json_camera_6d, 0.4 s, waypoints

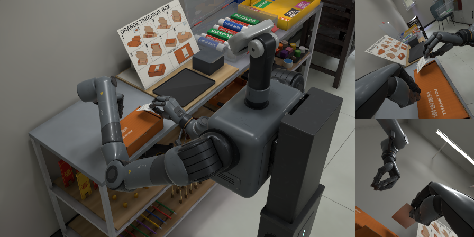R -96 -47 1723, -75 -13 65, -27 -84 -48, 0, tips 17 40 123, 24 53 124, 6 52 125, -13 46 121. L -232 -13 1670, 8 75 65, -41 62 -67, 0, tips 15 -38 124, 24 -49 124, 6 -50 124, -13 -51 121. Base. Camera 2002, -2 -76 -65
{"right": {"position": [-0.096, -0.047, 1.723], "rotation": [-0.606, 0.533, -0.591, -0.268, -0.836, -0.479], "gripper": 0.000, "thumb": [0.017, 0.040, 0.123], "index": [0.024, 0.053, 0.124], "middle": [0.006, 0.052, 0.125], "ring": [-0.013, 0.046, 0.121]}, "left": {"position": [-0.232, -0.013, 1.670], "rotation": [0.909, 0.211, -0.360, -0.409, 0.623, -0.667], "gripper": 0.000, "thumb": [0.015, -0.038, 0.124], "index": [0.024, -0.049, 0.124], "middle": [0.006, -0.050, 0.124], "ring": [-0.013, -0.051, 0.121]}, "base": [0.000, 0.000, 0.000]}

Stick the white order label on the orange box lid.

{"right": {"position": [-0.145, -0.015, 1.696], "rotation": [-0.606, 0.529, -0.594, -0.281, -0.841, -0.463], "gripper": 0.000, "thumb": [0.019, 0.052, 0.119], "index": [0.024, 0.048, 0.122], "middle": [0.006, 0.046, 0.122], "ring": [-0.013, 0.047, 0.120]}, "left": {"position": [-0.197, -0.046, 1.713], "rotation": [0.891, 0.282, -0.355, -0.452, 0.609, -0.652], "gripper": 0.000, "thumb": [0.016, -0.041, 0.123], "index": [0.024, -0.051, 0.124], "middle": [0.006, -0.050, 0.124], "ring": [-0.013, -0.052, 0.121]}, "base": [0.000, 0.000, 0.000]}
